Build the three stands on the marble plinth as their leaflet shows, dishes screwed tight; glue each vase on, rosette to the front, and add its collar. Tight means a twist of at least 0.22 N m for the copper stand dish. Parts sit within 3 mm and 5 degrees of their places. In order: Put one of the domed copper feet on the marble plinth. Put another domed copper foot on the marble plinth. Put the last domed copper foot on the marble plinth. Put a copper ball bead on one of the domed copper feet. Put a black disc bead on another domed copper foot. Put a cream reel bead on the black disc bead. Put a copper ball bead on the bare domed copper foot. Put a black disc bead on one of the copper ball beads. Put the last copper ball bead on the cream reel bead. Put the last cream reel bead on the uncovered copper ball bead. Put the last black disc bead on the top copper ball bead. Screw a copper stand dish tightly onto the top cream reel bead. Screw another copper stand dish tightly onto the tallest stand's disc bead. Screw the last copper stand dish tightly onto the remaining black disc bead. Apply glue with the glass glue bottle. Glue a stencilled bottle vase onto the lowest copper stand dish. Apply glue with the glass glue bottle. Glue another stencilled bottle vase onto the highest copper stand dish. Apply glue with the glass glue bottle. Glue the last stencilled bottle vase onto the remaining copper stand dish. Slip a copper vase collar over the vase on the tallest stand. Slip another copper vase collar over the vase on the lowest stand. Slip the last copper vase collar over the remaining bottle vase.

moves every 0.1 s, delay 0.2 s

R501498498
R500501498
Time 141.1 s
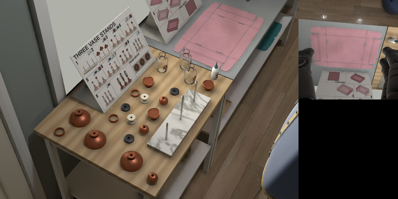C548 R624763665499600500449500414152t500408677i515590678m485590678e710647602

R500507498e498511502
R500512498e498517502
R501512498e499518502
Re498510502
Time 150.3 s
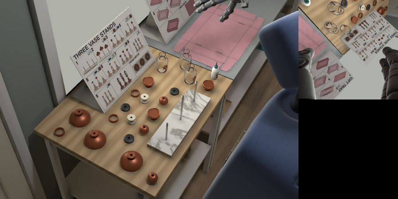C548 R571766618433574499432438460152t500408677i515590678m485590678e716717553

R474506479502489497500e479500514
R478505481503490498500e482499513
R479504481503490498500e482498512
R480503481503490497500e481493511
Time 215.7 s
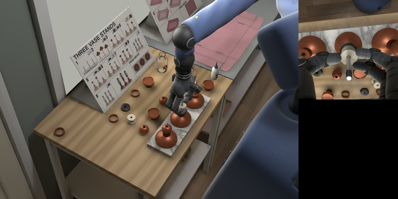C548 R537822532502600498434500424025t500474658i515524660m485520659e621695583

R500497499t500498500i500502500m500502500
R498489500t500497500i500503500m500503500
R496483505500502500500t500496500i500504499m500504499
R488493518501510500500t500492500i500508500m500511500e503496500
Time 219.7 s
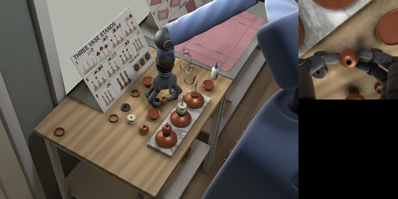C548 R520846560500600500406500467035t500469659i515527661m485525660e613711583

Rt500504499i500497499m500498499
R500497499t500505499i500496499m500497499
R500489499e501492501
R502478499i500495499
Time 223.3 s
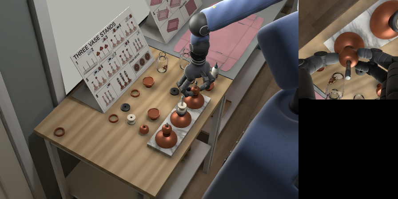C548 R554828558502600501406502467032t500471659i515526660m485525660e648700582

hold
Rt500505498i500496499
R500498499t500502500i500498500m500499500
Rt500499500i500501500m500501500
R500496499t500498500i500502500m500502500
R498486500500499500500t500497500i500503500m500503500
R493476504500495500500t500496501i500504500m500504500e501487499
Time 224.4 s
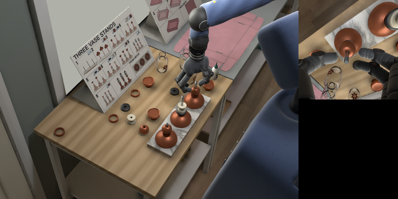C548 R550820562501600501413501450045t500465660i515533661m485532660e645693582

R468501529499462501500e472492501
R475520522499469501500e473506502
R484539513500481501500e477519503
R494549505501492501500e486529504
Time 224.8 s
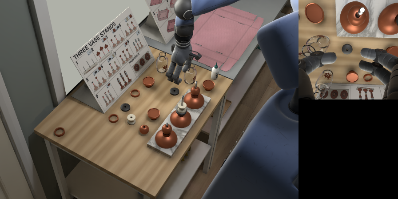C548 R536819575501600498454499411048t500464659i515535661m485535660e632690582

R500546499e491529503
R502535497e496522502
R501520497
R500506498
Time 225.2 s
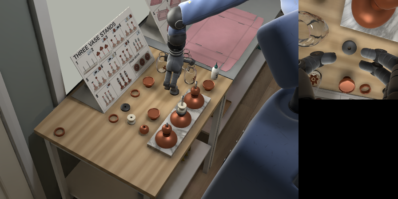C548 R533838578501600498465499406048t500464659i515535661m485535660e626699583

hold
hold
R501507498
R501514497500501501500
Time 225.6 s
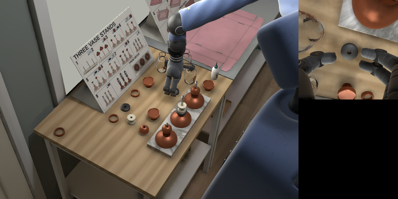C548 R533841578500600499465499406048t500464659i515535661m485535660e626700583

R501516497
R500510498
R501504498
R501500498
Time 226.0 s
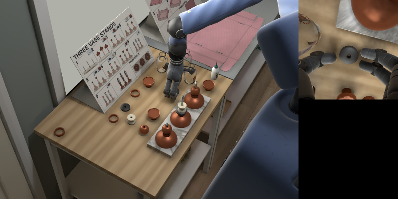C548 R533846577499600499464498407048t500464659i515535661m485535660e626704583

hold
hold
R500499499t500505500i500495500m500495500
hold
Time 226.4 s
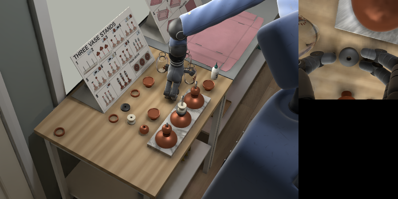C548 R533848577499600499464499407048t500464659i515535661m485535660e626705583

Rm500495500
Rt500506500i500494500m500495500
Rm500495500
Rt500499500i500499500m500499500
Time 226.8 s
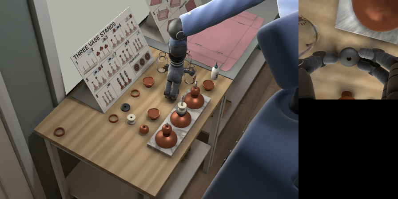C548 R533848577499600499464499407037t500469659i515529661m485529660e626705583

Rt500502498i500498498m500498498
Rt500505497i500496497m500496497
Rt500508496i500494497m500494497
Rt500507497
Rt500507498m500494499
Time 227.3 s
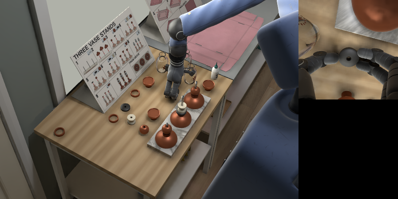C548 R533848577499600499464499407035t500470658i515528660m485528659e626705583

Ri500494498
R499493498
R499483496
R497472488e500485499
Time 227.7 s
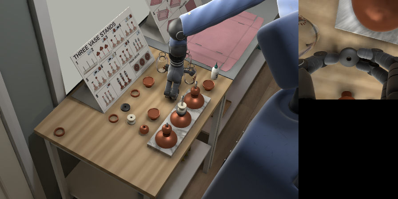C548 R533848577499600499464499407034t500470658i515527660m485527660e626704583

R494465474
R489459462
R488457456
R486458452e484479497
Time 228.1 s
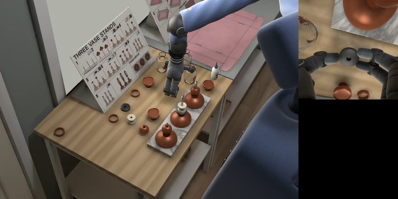C548 R532836570499600499464499407034t500470658i515527660m485527660e626697583

R486462450e479479496
R486466446e476483496
R485471443e470487495
R484477441e464489494
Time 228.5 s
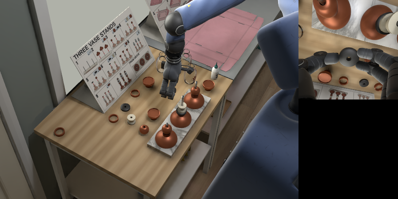C548 R526820551499600499464499407034t500470658i515527660m485527660e619688581

R483485439e460492493
R484492440
R485497443
R488499452
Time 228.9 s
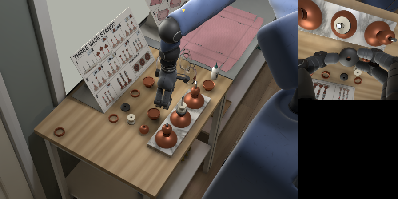C548 R519812526499600499464499407034t500470658i515527660m485527660e601684578

R491501465
R495501478
R498500490
R500499497500500500500
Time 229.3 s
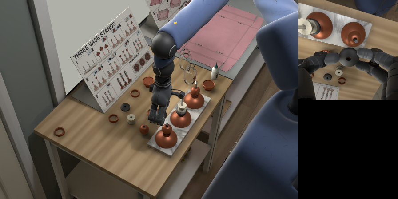C548 R515812509499600499464499407034t500470658i515527660m485527660e588686575

hold
hold
R504499496
R514500492501500501500
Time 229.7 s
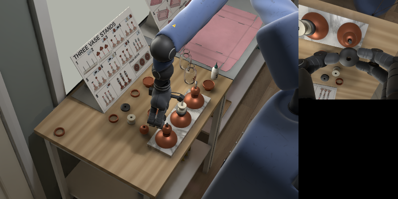C548 R514812508499600499464499407034t500470658i515527660m485527660e588686575

R518502490502500501500
R515503492
R508504495501500500500
R503505497
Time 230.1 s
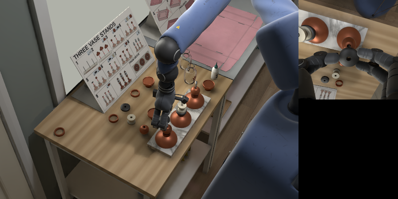C548 R520813505498600500464500407034t500470658i515527660m485527660e589687576

R500508498
R499510499
R500511499
R500511498
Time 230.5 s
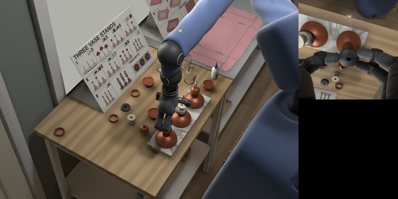C548 R521816504498600501464500407034t500470658i515527660m485527660e589688576

R500508498
hold
hold
hold
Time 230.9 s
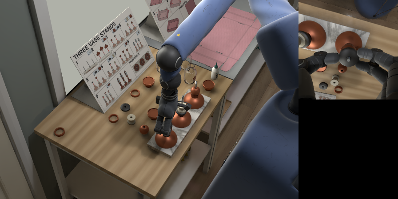C548 R521821505499600501464500407034t500470658i515527660m485527660e588692576

Rt500505498i500496499m500496499
R500498499t500502500i500498500m500499500
Rt500499500i500501500m500501500
R499497499501500500500t500498500i500502500m500502500
R496493501501503500500t500497500i500503500m500503500
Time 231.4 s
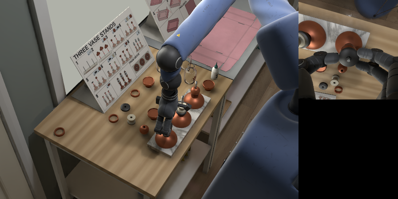C548 R521820505498600501464500407035t500470659i515528660m485527660e588692576

R490490504500508500500t500496500i500504499m500504499
R477496512500520500500i500504500m500505500
R464506520499531499500e490508498
R459513523499537499500i500502500e486514497
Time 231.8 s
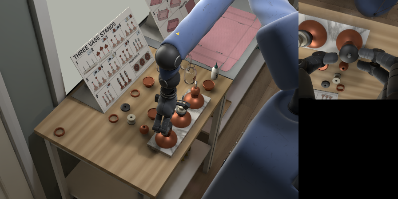C548 R518818506498600501456500410043t500466659i515531660m485531660e587691576

R461517522500537500500e487519498
R469523517500528500500i500501500e488524498
R477526511500516501500e491523499
R488526505501507501500
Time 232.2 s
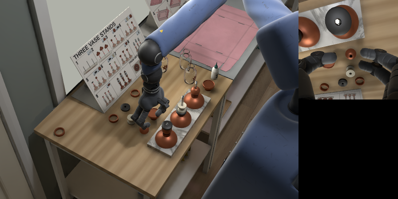C548 R502824516501600500418500443047t500464659i515534660m485534660e580698574

R496520501
R500511499
hold
R500499498
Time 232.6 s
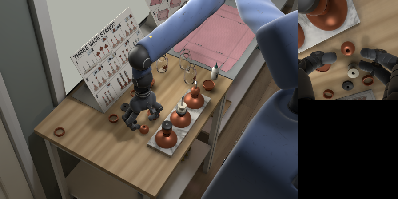C548 R497834519501600500413501452047t500464659i515534660m485534660e578704574

hold
hold
R500499499
R501504499
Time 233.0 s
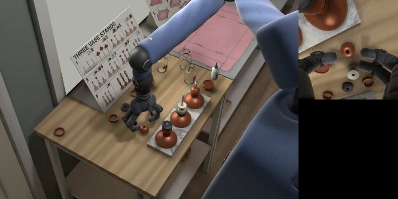C548 R497835519500600500413500451047t500464659i515534660m485534660e578705574

R502512499
R503519498499500500500
R502521498
R501518499
R500513499e498509499
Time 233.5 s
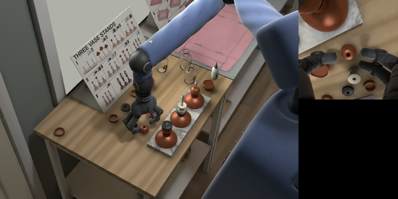C548 R498841519500600499413500451047t500464659i515534660m485534660e578710574

R499507499e498505499
Re500501500
R500500498
hold
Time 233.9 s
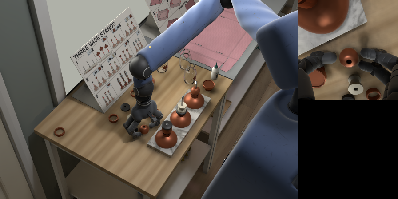C548 R498846519500600500413500451047t500464659i515534660m485534660e577712574

hold
hold
Rt500503500i500496500m500496500
Rt500504500i500495500m500495500
Rm500495500
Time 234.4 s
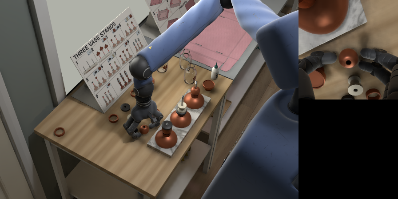C548 R498846519500600499413500451047t500465659i515534660m485534660e577712574

Rt500506500i500495500m500495500
Ri500495500m500495500
Rt500504500i500495500m500495500
Rt500500499i500499500m500499500
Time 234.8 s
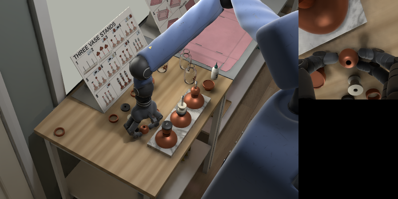C548 R498846519500600500413500451035t500470659i515528660m485528660e577712574

Rt500502498i500498499m500498499
Rt500505497i500497498m500496498
Ri500496498
R500497499t500506498i500495498m500494498
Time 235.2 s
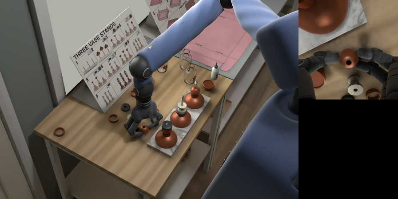C548 R498846519500600500413500451033t500470658i515527660m485526660e577712574

R501489499t500506498
R502479500m500495498
R508467503
R514459507
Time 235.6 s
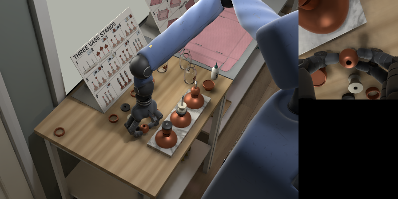C548 R499842519500600500413500451033t500471658i515527660m485526660e578710574

R521452510e529468508
R524449511e532465507
R526448513e536465506
R529450514
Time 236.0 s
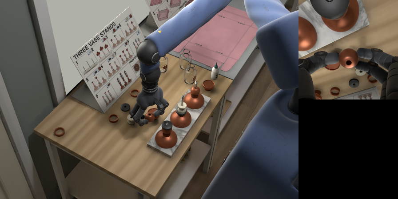C548 R505826522499600500413499451033t500471658i515527660m485526660e586701577

R533454516
R538460519e550474504
R539470520e548466500
R537479518e545472499
